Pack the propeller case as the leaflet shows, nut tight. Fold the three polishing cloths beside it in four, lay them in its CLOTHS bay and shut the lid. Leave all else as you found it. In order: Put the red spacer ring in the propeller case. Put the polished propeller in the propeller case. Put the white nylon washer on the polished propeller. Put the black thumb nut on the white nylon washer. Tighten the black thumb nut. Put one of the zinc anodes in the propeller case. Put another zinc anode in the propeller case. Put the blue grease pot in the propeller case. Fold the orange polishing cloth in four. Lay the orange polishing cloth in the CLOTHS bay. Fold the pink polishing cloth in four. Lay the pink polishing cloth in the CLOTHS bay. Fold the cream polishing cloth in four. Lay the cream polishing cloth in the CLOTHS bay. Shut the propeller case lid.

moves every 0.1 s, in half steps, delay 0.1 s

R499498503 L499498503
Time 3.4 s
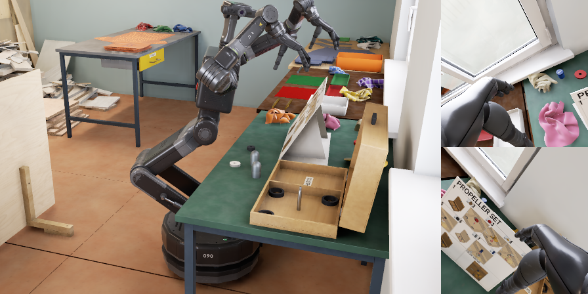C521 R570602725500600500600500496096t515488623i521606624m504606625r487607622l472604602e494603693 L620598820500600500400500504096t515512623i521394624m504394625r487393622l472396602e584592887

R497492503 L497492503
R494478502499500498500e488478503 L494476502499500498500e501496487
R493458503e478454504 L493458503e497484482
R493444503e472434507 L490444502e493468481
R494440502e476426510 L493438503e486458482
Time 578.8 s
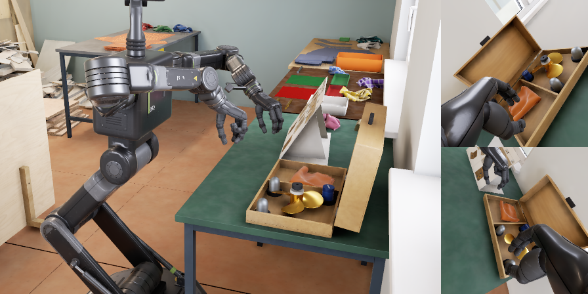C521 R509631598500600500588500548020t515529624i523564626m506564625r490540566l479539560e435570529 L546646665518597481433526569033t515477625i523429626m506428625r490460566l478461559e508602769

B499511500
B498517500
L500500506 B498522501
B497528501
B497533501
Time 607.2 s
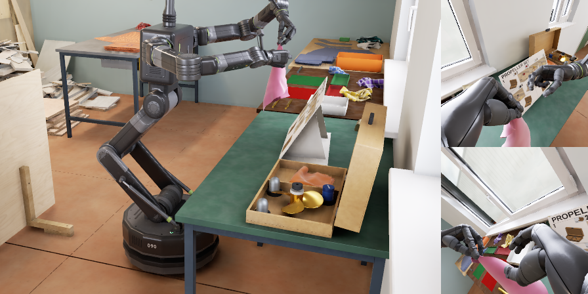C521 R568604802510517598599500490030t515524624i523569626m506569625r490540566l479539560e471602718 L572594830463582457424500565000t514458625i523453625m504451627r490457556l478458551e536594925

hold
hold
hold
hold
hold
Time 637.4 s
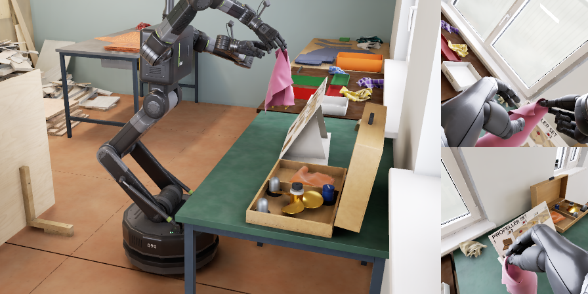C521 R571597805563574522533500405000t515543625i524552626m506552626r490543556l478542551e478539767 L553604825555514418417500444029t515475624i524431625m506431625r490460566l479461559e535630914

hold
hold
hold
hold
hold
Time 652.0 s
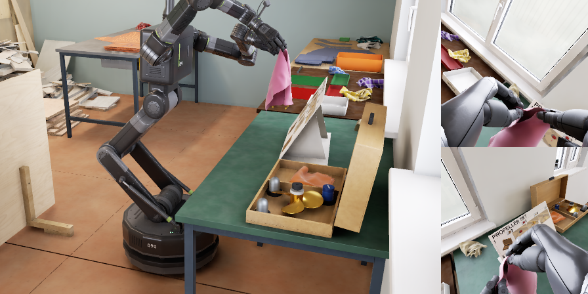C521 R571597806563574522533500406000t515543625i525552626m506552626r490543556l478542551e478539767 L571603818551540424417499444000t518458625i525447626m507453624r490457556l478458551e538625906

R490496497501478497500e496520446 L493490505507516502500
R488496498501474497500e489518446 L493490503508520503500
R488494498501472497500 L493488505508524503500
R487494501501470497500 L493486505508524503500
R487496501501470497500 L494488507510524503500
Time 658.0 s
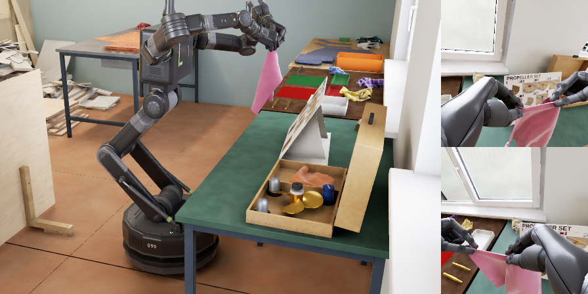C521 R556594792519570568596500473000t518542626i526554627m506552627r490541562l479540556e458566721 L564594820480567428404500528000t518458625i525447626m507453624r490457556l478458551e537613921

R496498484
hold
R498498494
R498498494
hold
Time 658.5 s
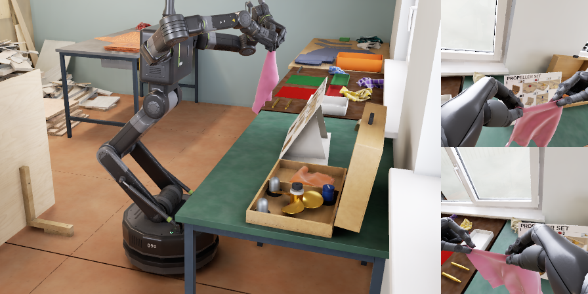C521 R556594790519571568596500473000t517542626i526554627m506551626r490541562l479540556e457567720 L564594820480567428404500528000t518458625i525447626m507453624r490457556l478458551e537613921

hold
hold
hold
hold
hold
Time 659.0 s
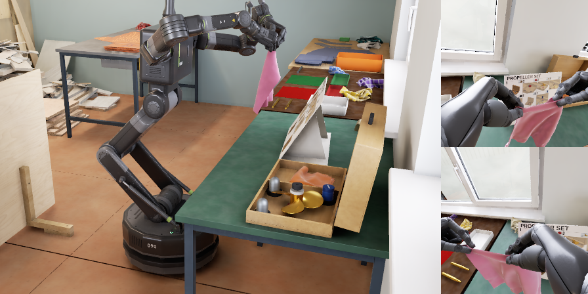C521 R556594790519571568596500473000t517542626i526554627m506551626r490541562l479540556e457567720 L564594820480567428404500528000t518458625i525447626m507453624r490457556l478458551e537613921

hold
R496498491
R495498487
R495498481
R493498477
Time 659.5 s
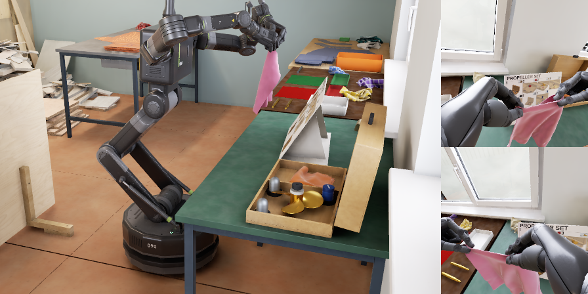C521 R555594789519571568596500473000t518542626i526554627m506552626r490541562l479540556e457567719 L564594820480567428404500528000t518458625i525447626m507453624r490457556l478458551e537613921

R494498474e486504493
R494498474
R493498477
R492500475
R492498473
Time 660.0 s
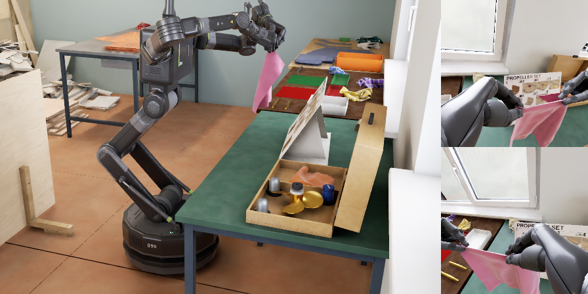C521 R554594785519571568596500473000t518542626i526555627m506552627r490541562l479540556e454569718 L564594820480567428404500528000t518458625i525447626m507453624r490457556l478458551e537613921

R492498473
R492498475
R494498474499502503500
R495498476
R495498481500502500500
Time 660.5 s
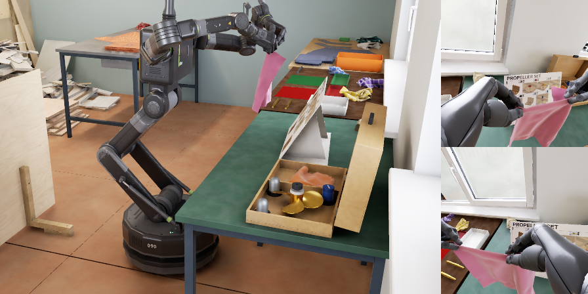C521 R553594780519571568596500473000t518543626i526555627m506551626r490541562l479540556e451571716 L564594820480567428404500528000t518458625i525447626m507453624r490457556l478458551e537613921

R493498483
R494498485
hold
hold
hold
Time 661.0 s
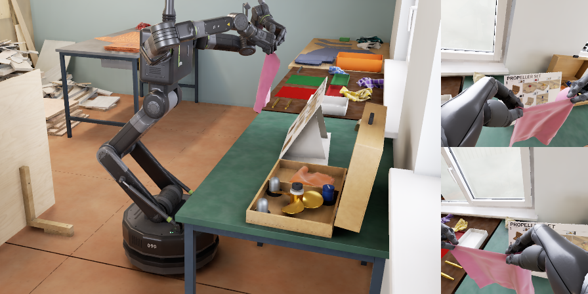C521 R552594777519571568596500472000t518543626i526554627m506551626r490541562l479540556e450573715 L564594820480567428404500528000t518458625i525447626m507453624r490457556l478458551e537613921

hold
hold
hold
hold
hold
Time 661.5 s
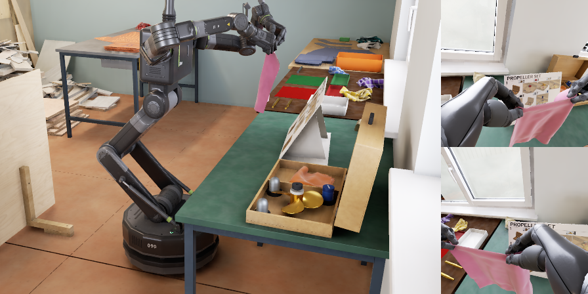C521 R552594777519571568596500472000t518543626i526554627m506551626r490541562l479540556e450573715 L564594820480567428404500528000t518458625i525447626m507453624r490457556l478458551e537613921

hold
R497496493
R496496489
R493498483
R493498477
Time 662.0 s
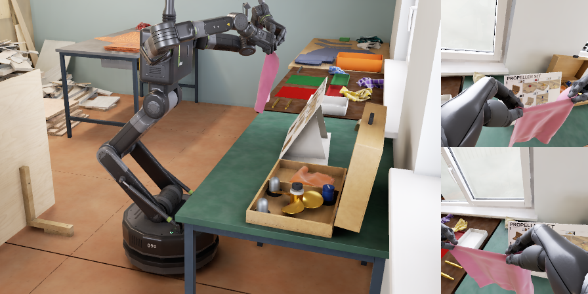C521 R552594776519571568596500472000t518542626i526555627m506551626r490541562l479540556e449573715 L564594820480567428404500528000t518458625i525447626m507453624r490457556l478458551e537613921

R492498475
R492496473
R492498475
R493498477
R492498475
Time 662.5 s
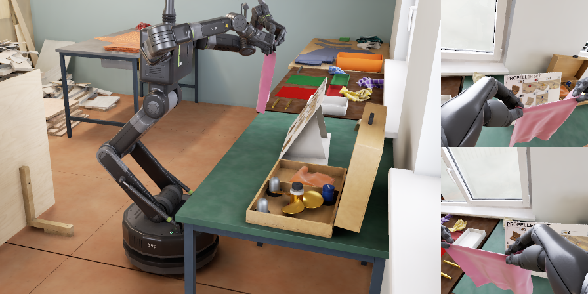C521 R551594772519571568596500473000t518542626i526555627m506552626r490541562l479540556e447575713 L564594820480567428404500528000t518458625i525447626m507453624r490457556l478458551e537613921

R492496475e486502497
R493496477
R494496479
R495496481
R495498487
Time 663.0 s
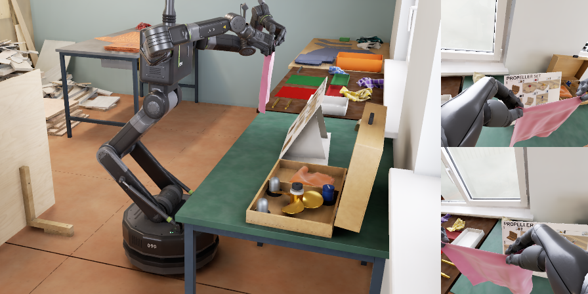C521 R549594767519571568596500472000t518542626i526555627m506552626r490541562l479540556e444576712 L564594820480567428404500528000t518458625i525447626m507453624r490457556l478458551e537613921

R497498493
hold
hold
hold
hold
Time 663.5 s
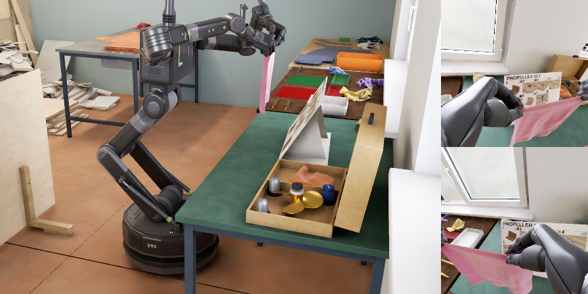C521 R549594766519571568596500472000t518542626i526555627m506551626r490541562l479540556e444577712 L564594820480567428404500528000t518458625i525447626m507453624r490457556l478458551e537613921

hold
hold
hold
hold
hold
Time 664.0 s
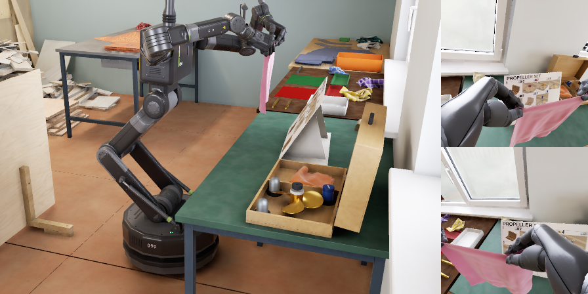C521 R549594766519571568596500472000t518542626i526555627m506551626r490541562l479540556e444577712 L564594820480567428404500528000t518458625i525447626m507453624r490457556l478458551e537613921

hold
R497498493
R496498491
R495498487498500501500
R494496485
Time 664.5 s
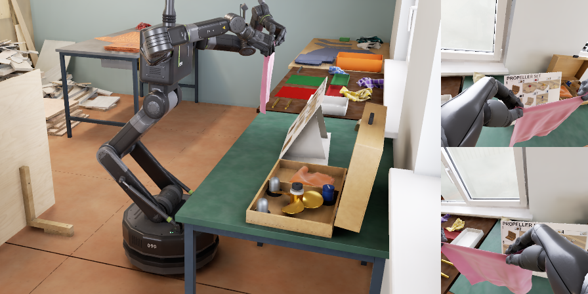C521 R549594766519571568596500472000t518542626i526555627m506551626r490541562l479540556e443577712 L564594820480567428404500528000t518458625i525447626m507453624r490457556l478458551e537613921

R495496483
R496496484
R497498486
R496498489
hold
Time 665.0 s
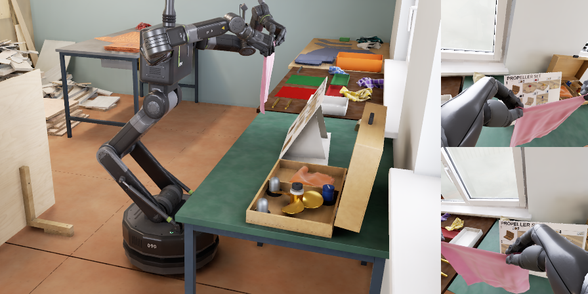C521 R548594763519571568596500473000t518542626i526554627m506551626r490541562l479540556e443578711 L564594820480567428404500528000t518458625i525447626m507453624r490457556l478458551e537613921

hold
hold
hold
hold
hold
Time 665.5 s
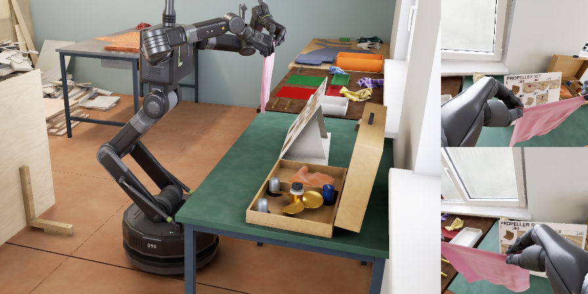C521 R548594763519571568596500473000t518542626i526555627m506551626r490541562l479540556e442578711 L564594820480567428404500528000t518458625i525447626m507453624r490457556l478458551e537613921

hold
hold
hold
hold
hold
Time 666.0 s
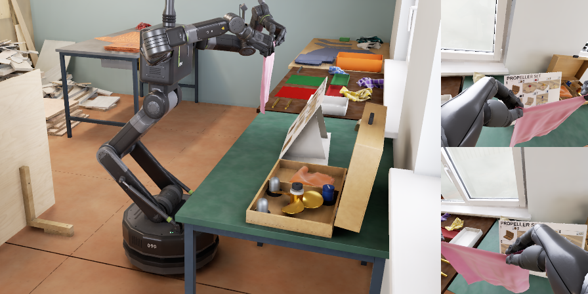C521 R548594763519571568596500473000t518542626i526554627m506551626r490541562l479540556e442578711 L564594820480567428404500528000t518458625i525447626m507453624r490457556l478458551e537613921

R498496494
R497496493
R496496489
R494498485
R494498485
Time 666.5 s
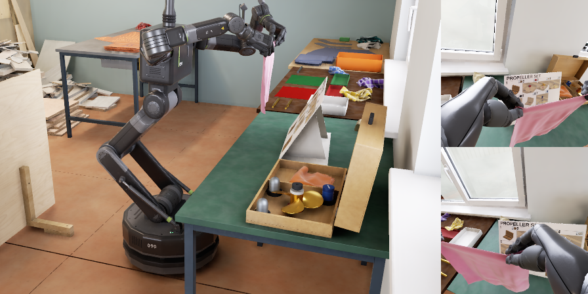C521 R548594762519571568596500473000t518542626i526555627m506551626r490541562l479540556e442578711 L564594820480567428404500528000t518458625i525447626m507453624r490457556l478458551e537613921

R494498485
hold
R496498491
hold
hold
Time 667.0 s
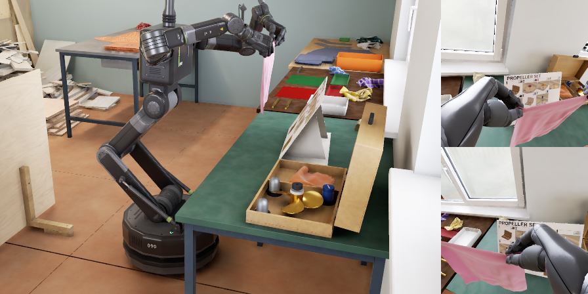C521 R547594760519571568596500473000t518542626i526554627m506552626r490541562l479540556e441579711 L564594820480567428404500528000t518458625i525447626m507453624r490457556l478458551e537613921

R499496496
hold
hold
hold
hold
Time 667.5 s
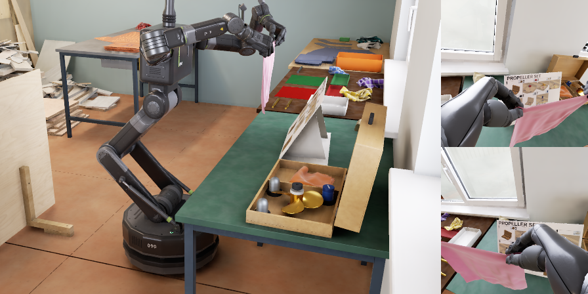C521 R547594760519571568596500473000t518542626i526554627m506551626r490541562l479540556e441579711 L564594820480567428404500528000t518458625i525447626m507453624r490457556l478458551e537613921

hold
Rt498510497i497493498m500496498r500500501
Rt498516494i497490496m499493496r500499500
R500498500t499523491i496487495m499490495r500500498l500501498
R500498504t500526490i496486494m499489494
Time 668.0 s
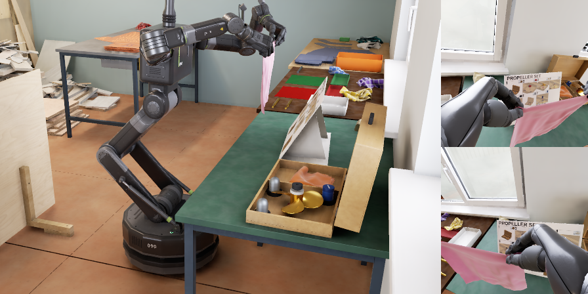C521 R547594760519571568596500473000t518543626i525554627m506551626r490541562l479540556e441579711 L564594820480567428404500528000t518458625i525447626m507453624r490457556l478458551e537613921

R501498508r500500497l501501498
R502496510r500501497l501501498
R502496510l500501498
R501498508r500501498l500500498 L500498504
Rr499501498l500500498
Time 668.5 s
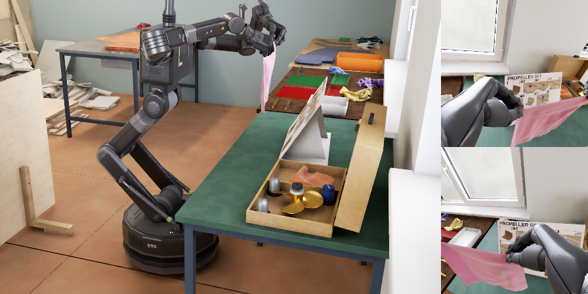C521 R548594761519571568596500472000t519544626i526554626m509551626r490542558l479541553e442578711 L565594820480567428404500527000t518458625i525447626m507453624r490457556l478458551e537613922

hold
Rl500501499
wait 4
R500496504
hold
hold
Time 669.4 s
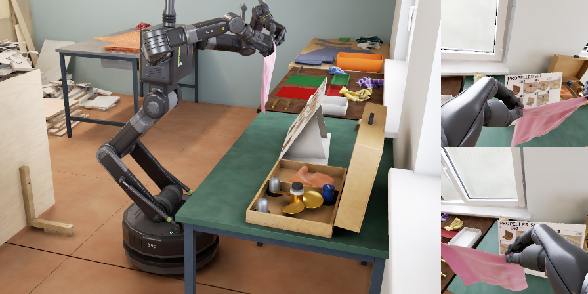C521 R548594762519571568596500472000t519544626i526554626m508551626r490543556l478542551e442578711 L565594820480567429404500527000t518458625i525447626m507453624r490457556l478458551e537613922

hold
hold
B500499500
B500495500
B499490500
B499485500
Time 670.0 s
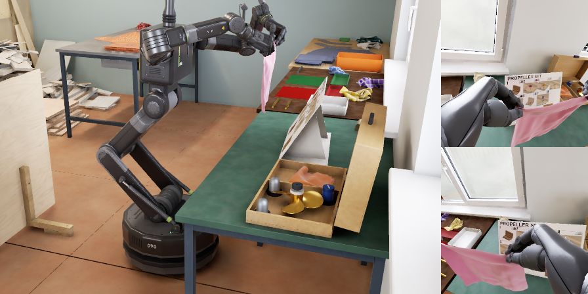C521 R548594762519571568596500472000t519544626i526554626m508551626r490543556l478542551e442578711 L565594820480567428404500527000t518458625i525447626m507453624r490457556l478458551e537613921

B498480500
B498475500
B498470501
B498465501
B497461500
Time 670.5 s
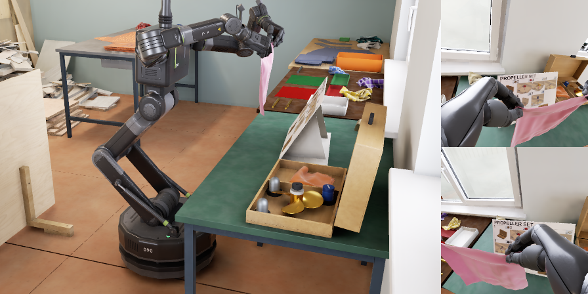C521 R544594751519571568596500472000t519544626i526554626m508551626r490543556l478542551e438578700 L561594810480567428404500527000t518458625i525447626m507453624r490457556l478458551e533613911

B496457500
B496453500
B496449501
B496446501
B496443501
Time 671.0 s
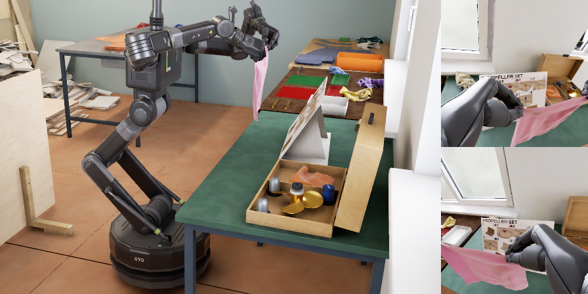C521 R536594730519571568596500473000t519544626i526554626m508551626r490543556l478542551e430578679 L552594789480567428404500527000t518458625i525447626m507453624r490457556l478458551e525613889

B496440500
B496438500
B495435500
B495432501
B495432501
